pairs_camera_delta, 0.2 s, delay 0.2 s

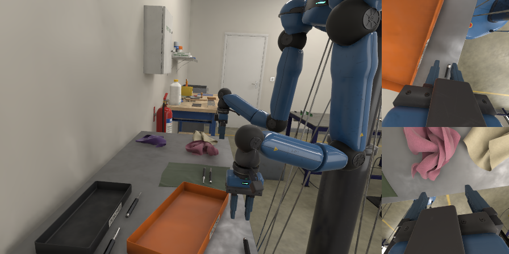R 171 41 1359, -5 97 25, 6 -24 97, 94. L 140 246 685, -6 97 25, 99 8 -7, 30. Base. Camera 469, 5 -97 -24

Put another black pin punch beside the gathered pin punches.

R: position x=+0 y=+0 z=+0 rotation rx=+0.0 ry=+0.0 rz=-0.1 | L: position x=+8 y=+24 z=-64 rotation rx=-0.7 ry=+0.1 rz=-0.6 grip=+1 | base forward=+0 left=+0 turn_left=+0.0
